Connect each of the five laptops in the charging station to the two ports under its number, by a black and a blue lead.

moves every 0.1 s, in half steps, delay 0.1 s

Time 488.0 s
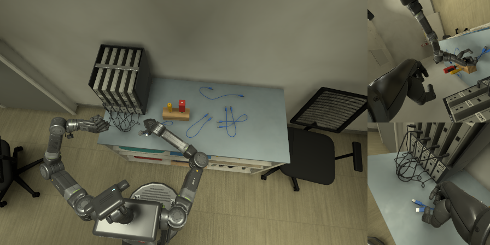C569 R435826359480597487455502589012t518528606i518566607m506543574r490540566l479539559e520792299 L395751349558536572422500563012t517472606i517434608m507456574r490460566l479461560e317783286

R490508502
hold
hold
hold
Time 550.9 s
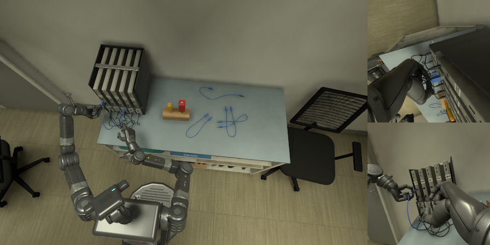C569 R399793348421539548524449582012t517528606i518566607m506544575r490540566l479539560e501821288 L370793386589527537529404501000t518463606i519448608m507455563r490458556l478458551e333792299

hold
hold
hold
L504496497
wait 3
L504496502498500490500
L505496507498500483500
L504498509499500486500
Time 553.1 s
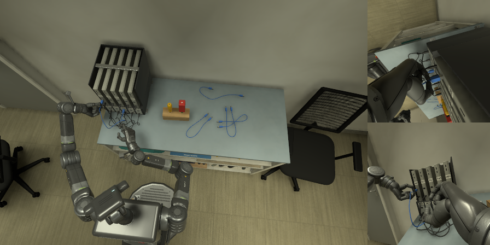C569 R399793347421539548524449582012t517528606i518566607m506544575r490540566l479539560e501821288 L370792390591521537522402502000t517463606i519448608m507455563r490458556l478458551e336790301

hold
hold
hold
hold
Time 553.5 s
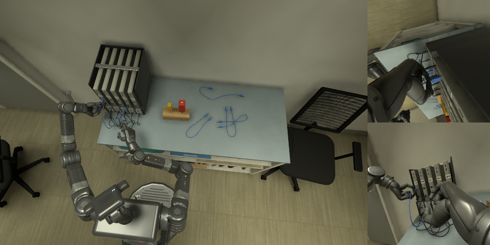C569 R399793348421539548524449582012t517528606i518566607m506544575r490540566l479539560e501821288 L370792390591521536522402502000t517463606i519448608m507455563r490458556l478458551e336790301

L503496506
L504498514
L506498519
L505498521
L506496519
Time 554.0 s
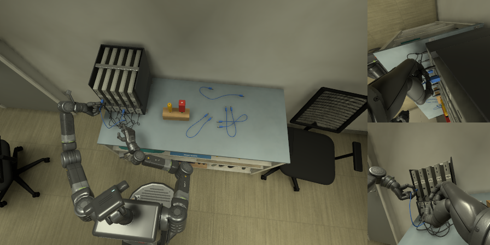C569 R399793347421538548524448582012t517528606i518566607m506544575r490540566l479539560e501821288 L370792391591521536522402502000t516463605i519448608m507455563r490458556l478458551e337789303

hold
L503496506
L502496501
L500496496
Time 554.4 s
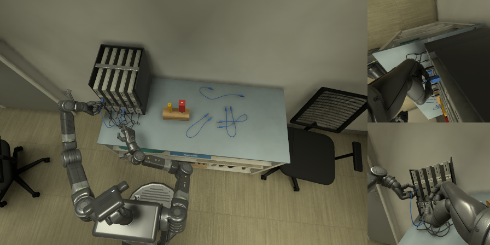C569 R399793347421539548524448582012t517528606i518566607m506544575r490540566l479539560e501821288 L370792392591521537522402502000t516463605i519448608m507455563r490458556l478458551e338789303

L499496493
L501496494
hold
hold
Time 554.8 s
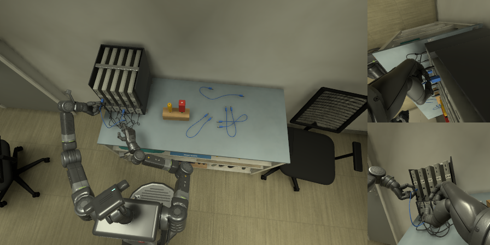C569 R399793348421539548524449582012t517528606i518566607m506544575r490540566l479539560e501821288 L370792392591521536522402502000t516463606i519449608m507455563r490458556l478458551e337790302

hold
hold
L501496494
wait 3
Lt502490495i502509493m500500501
Lt502497499i501500497m500499503r500500503l501501503
Lt501505501i499490499m500500506r500502508l501502507
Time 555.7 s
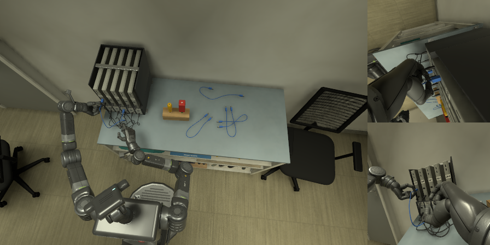C569 R399793348421539548524449582012t517528606i518566607m506544575r490540566l479539560e501821288 L370792391591521536522402502000t517464606i520447607m507455564r490458558l479459553e337790302

Lt501508501i498487500m500502509r500502508l500501505
Lt500509501i498487501m499502508r500501503l500501503
Lt500505500i499493501r500500502l500500502
Li500498500m500500503r500500502
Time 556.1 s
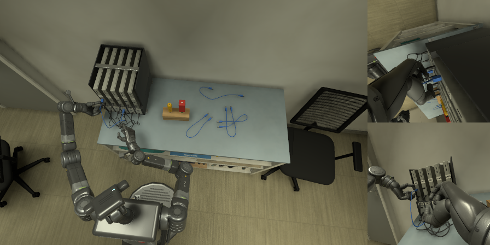C569 R399793348421539548524449582012t517528606i518566607m506544575r490540566l479539560e501821288 L369792391591521536522402502012t518472607i518434608m506457573r490459563l478460557e336790302

hold
Li500501500m500500501r500500502l500500501
hold
hold
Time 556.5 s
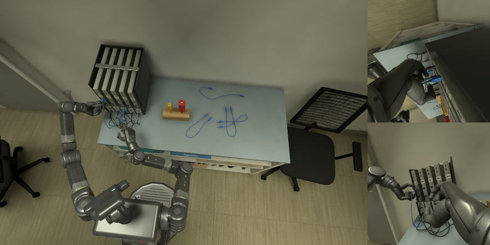C569 R399793348421539548524449582012t517528606i518566607m506544575r490540566l479539560e501821288 L369792391591521536522402502012t518472606i518434608m506457574r490460566l479461560e336790302

Ll501501501
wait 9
L501498498
hold
hold
hold
hold
hold
hold
L503498499
hold
hold
hold
L500496496
L494494494
L482492488
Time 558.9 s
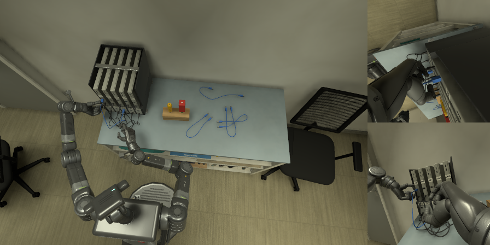C569 R399793348421539548524449582012t517528606i518566607m506544575r490540566l479539560e501821288 L369792391591521536522402502012t518472606i518434608m506457574r490460566l479461560e336790302

L463488480500502500500
L454486459507508504500
L454486433517516511500
L467488412528528520500
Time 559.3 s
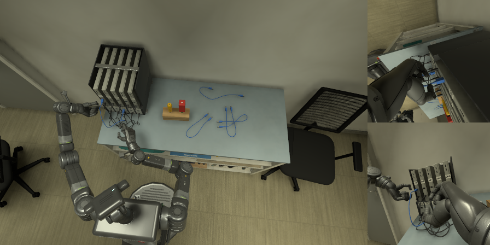C569 R399793348421539548524449582012t517528606i518566607m506544575r490540566l479539560e501821288 L361790385592522533524403496012t518472606i518434608m506457574r490460566l479461560e330791297

L484488403536538526500e435520427
L500484416543544530500
L510478439545546531500
L520474467545548531500
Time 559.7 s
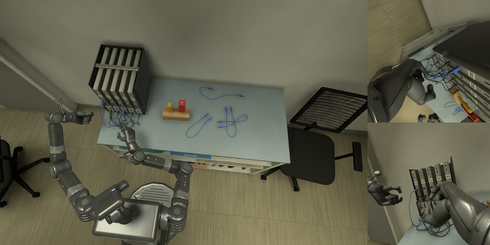C569 R399793347421539548524448582012t517528606i518566607m506544575r490540566l479539560e501821288 L360788368593532516536414464012t518472606i518434608m506457574r490460566l479461560e320794285

L524470488544548533500
L529468497544548533500
L531466501545548531500
L531466501545548531500
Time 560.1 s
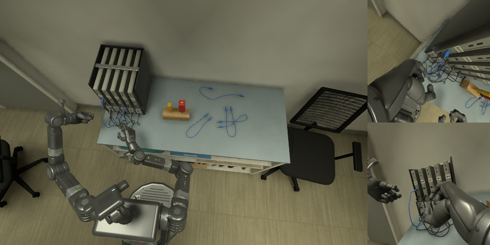C569 R399793348421539548524449582012t517528606i518566607m506544575r490540566l479539560e501821288 L364784367587550499535437430012t518472606i518434608m506457574r490460566l479461560e321792287

L533466502545548531500
L533464502547546532500
L534466500545546531500
L532466499546546533500
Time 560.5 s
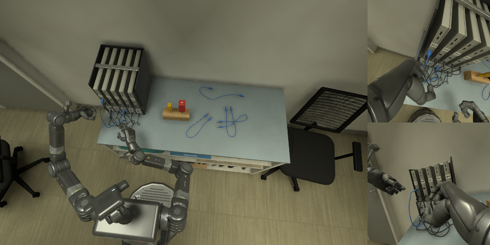C569 R399793348421539548524449582012t517528606i518566607m506544575r490540566l479539560e501821288 L369778367573568491519468407012t518472606i518434608m506457574r490460566l479461560e323789290

L533466497546546533500
L533468497545544535500
L534466496545544535500
L536466497545544538500
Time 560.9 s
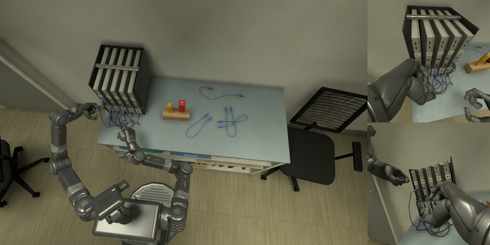C569 R399793348421539548524449582012t517528606i518566607m506544575r490540566l479539560e501821288 L375773367553585495494498400012t518472606i518434608m506457574r490460566l479461560e325787293

L537468495545542538500
L534468496545542538500
L533468493545540538500
L533470493547540539500
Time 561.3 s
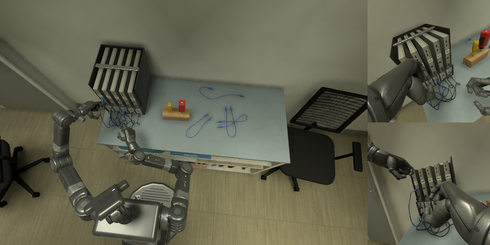C569 R399793348421539548524449582012t517528606i518566607m506544575r490540566l479539560e501821288 L379769367533594508467519407012t518472606i518434608m506457574r490460566l479461560e327784296

L535470494547538539500
L533472493546536541500
L533472493548536542500
L533474493548534542500
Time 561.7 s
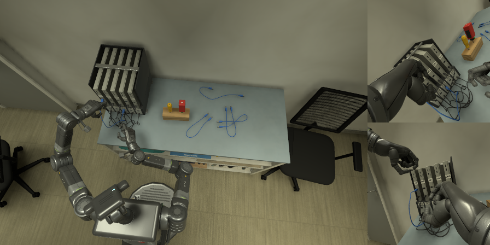C569 R399793348421539548524449582012t517528606i518566607m506544575r490540566l479539560e501821288 L385763367510593535436533431012t518472606i518434608m506457574r490460566l479461560e328783297

L532474492548534542500
L532474492548534542500
L532474492548534542500
L531476494548532542500
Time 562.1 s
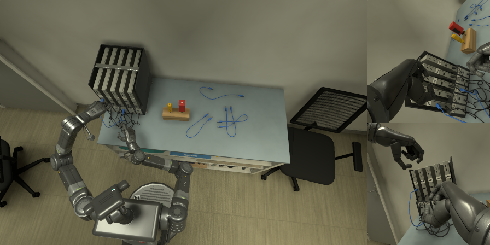C569 R399793348421539548524449582012t517528606i518566607m506544575r490540566l479539560e501821288 L391758367497578562414530458012t518472606i518434608m506457574r490460566l479461560e328782298

L531478494550532543500
L528478494550532543500
L529478493548534542500
L523480494544530537500
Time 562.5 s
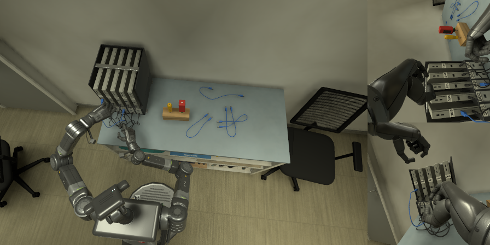C569 R399793348421539548524449582012t517528606i518566607m506544575r490540566l479539560e501821288 L396753367494553585402513485012t518472606i518434608m506457574r490460566l479461560e328782297

L520484497534524530500
L514488496524514519500
hold
L504496497504502502500
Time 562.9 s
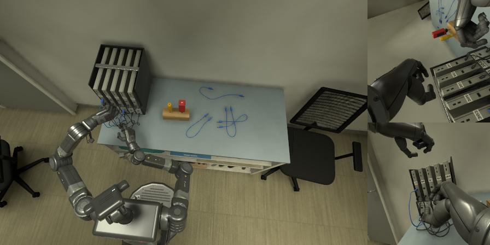C569 R399793348421539548524449582012t517528606i518566607m506544575r490540566l479539560e501821288 L399750367498536593400500498012t518472606i518434608m506457574r490460566l479461560e327782296

hold
hold
hold
hold
hold
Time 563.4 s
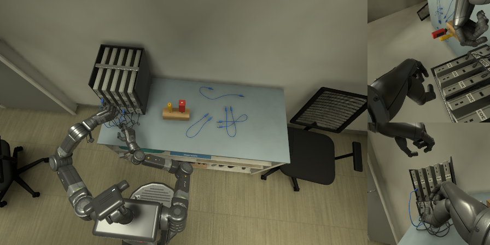C569 R399793348421539548524449582012t517528606i518566607m506544575r490540566l479539560e501821288 L399750368498536593400500498012t518472606i518434608m506457574r490460566l479461560e327783296

L503500499
hold
hold
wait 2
B501495500
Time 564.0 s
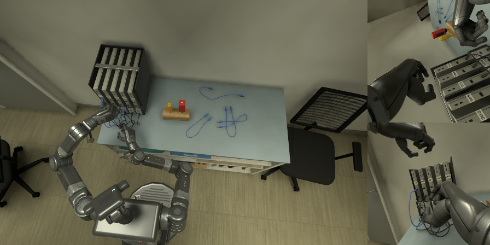C569 R399793348421539548524449582012t517528606i518566607m506544575r490540566l479539560e501821288 L399751368498536593400500498012t518472606i518434608m506457574r490460566l479461560e327783296

B502487500
B503477500
B504467500
B505458500
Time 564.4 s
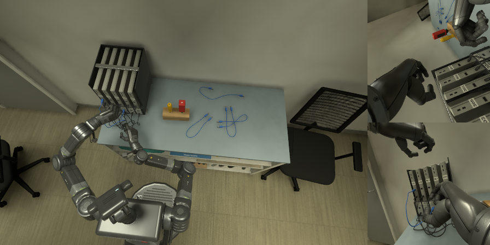C569 R410793348421539548524449582012t517528606i518566607m506544575r490540566l479539560e510821288 L409751368498537593400500498012t518472606i518434608m506457574r490460566l479461560e336783297

B506450500
B507443500
B508438500
B509434500
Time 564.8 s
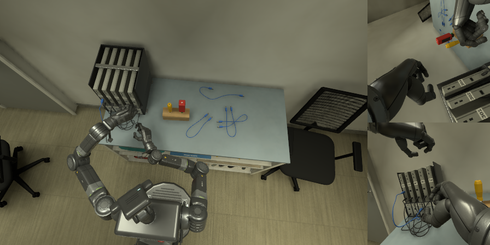C569 R434793348421538548524449582012t517528606i518566607m506544575r490540566l479539560e533821288 L434751369498536593400500498012t518472606i518434608m506457574r490460566l479461560e359783297

B509431500
B509428500
B509428501
B509430500
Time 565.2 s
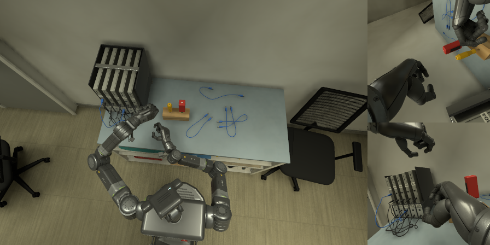C569 R460793349421538548524449582012t517528606i518566607m506544575r490540566l479539560e562821289 L460751369498536593400500498012t518472606i518434608m506457574r490460566l479461560e388783298

B509432500
B508435500
B507440500
B506448500
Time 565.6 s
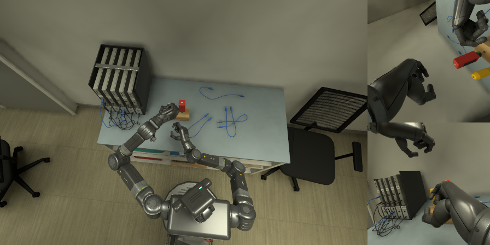C569 R491793350421538548524449582012t517528606i518566607m506544575r490540566l479539560e589821290 L490751370498537593400500498012t518472606i518434608m506457574r490460566l479461560e415783298

B506455500
B505463501
B504471500
B502482500
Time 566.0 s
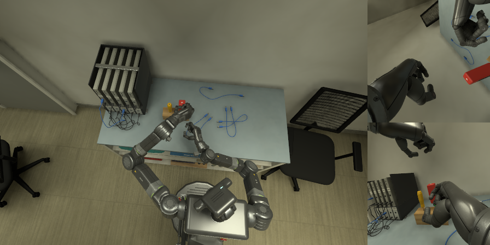C569 R504793350421538547524449582012t517528606i518566607m506544575r490540566l479539560e606821290 L504751370498536593400500498012t518472606i518434608m506457574r490460566l479461560e432783299

B501492500
L495498497500500500500
hold
hold
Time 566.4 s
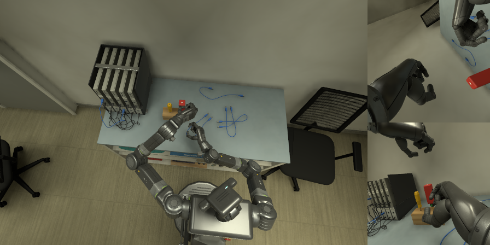C569 R505793350421539547524449582012t517528606i518566607m506544575r490540566l479539560e608821291 L504751370498537593400500498012t518472606i518434608m506457574r490460566l479461560e434783299

hold
hold
hold
hold
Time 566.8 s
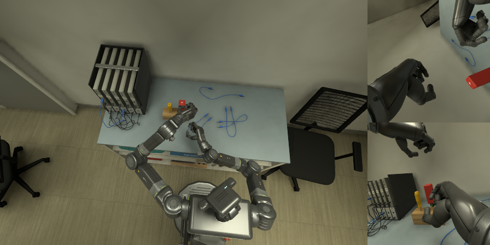C569 R506793350421539547524449582012t517528606i518566607m506544575r490540566l479539560e608821290 L505751370498537593400500498012t518472606i518434608m506457574r490460566l479461560e434783299

hold
R522506505496500491500
R546516511490500481500
R581530523481500467500e576448523
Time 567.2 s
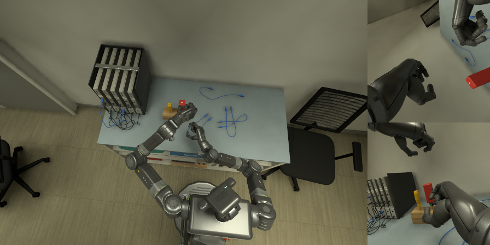C569 R509795351423544546522450584012t517528606i518566607m506544575r490540566l479539560e611819291 L505751370498537593400500498012t518472606i518434608m506457574r490460566l479461560e434783299

R602542530473500456500e592430524
R617550535468500449500e597416522
R619552536467500446500e587416515
R619554536467500446500e574418510
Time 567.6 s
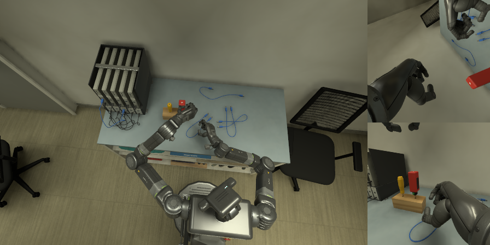C569 R533807358444576534506464593012t517528606i518566607m506544575r490540566l479539560e629805295 L505751370498537593400500498012t518472606i518434608m506457574r490460566l479461560e434783299

R618554538467500446500e558426506
R618554538467500448500e545434506
R618556538467500446500e531442505
R614556536468500449500e517450507
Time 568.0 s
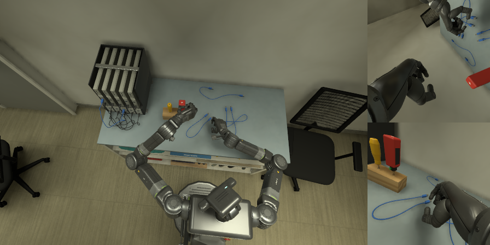C569 R556819365475596515497484599012t517528606i518566607m506544575r490540566l479539560e638793296 L505751370498537593400500498012t518472606i518434608m506457574r490460566l479461560e434783299

R608552535470500450500
R588542527476500460500
R563530518484500471500
R534516509492500485500
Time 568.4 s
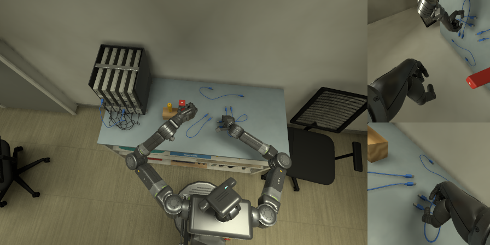C569 R572826369497600501495499600012t517528606i518566607m506544575r490540566l479539560e639787297 L505751370498537593400500498012t518472606i518434608m506457574r490460566l479461560e434783299

hold
hold
hold
R499504497499500511500
R496514498499500522500
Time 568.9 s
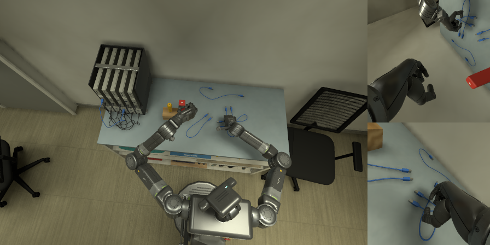C569 R573827370500600500495500600012t517528606i518566607m506544575r490540566l479539560e639787297 L505751370498537593400500498012t518472606i518434608m506457574r490460566l479461560e434783299

R496526498498502538500
R495534497499500549500
R496538495499500549500
R495536497499500540500e521540468
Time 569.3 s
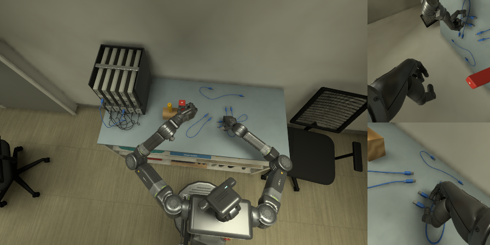C569 R571832370475597498495500600012t517528606i518566607m506544575r490540566l479539560e644795291 L505751370498537593400500498012t518472606i518434608m506457574r490460566l479461560e434783299

R493532496499500527500e510526481
R495528497500502513500
R495524497
R496518498
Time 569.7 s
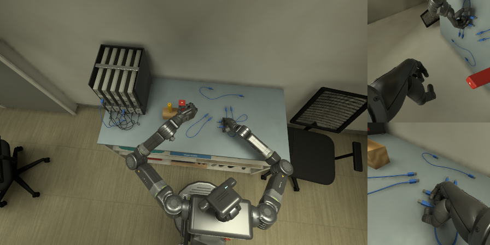C569 R570839369460591498496500600012t517528606i518566607m506544575r490540566l479539560e645799288 L505751370498537593400500498012t518472606i518434608m506457574r490460566l479461560e434783299

R496512498
Ri499501501
hold
R499510497497498501500
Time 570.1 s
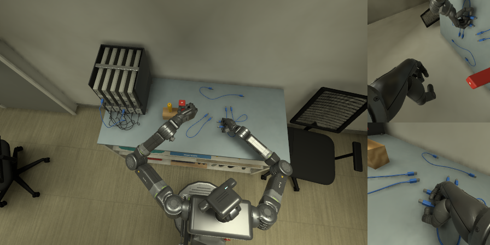C569 R569839370459591500496498600012t517528606i518565607m506544575r490540566l479539560e645800288 L505751370498537593400500498012t518472606i518434608m506457574r490460566l479461560e434783299

Ri499502502
hold
hold
R500512496t500505500i500496501 Lt499504500i499495500
R500516496
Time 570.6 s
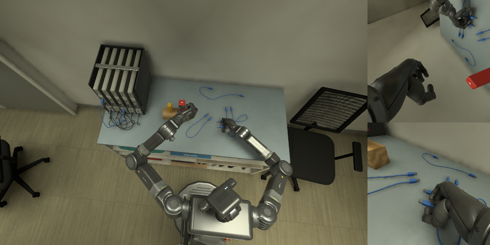C569 R569839370458591500496498600011t517528607i518564607m506544575r490540566l479539560e645800288 L505751370498537593400500498013t518473606i518434608m506457574r490460566l479461560e434783299

hold
R498520495t500503500i500496501
Ri500497501
R497518496t500502500i500497502
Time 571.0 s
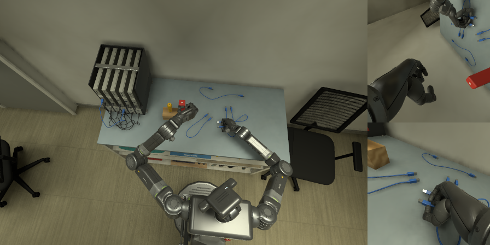C569 R569841369459591500496499600003t517533607i518559608m506544575r490540566l479539560e645801288 L505751370498537593400500498018t517476606i517430608m506457574r490460566l479461560e434783299

Ri501495500
R500506496t501502499i501497498m500500499l500500499
Rt501507496i501493495m500500497r500500497l500500498
Rt501511494i502490493l501500497
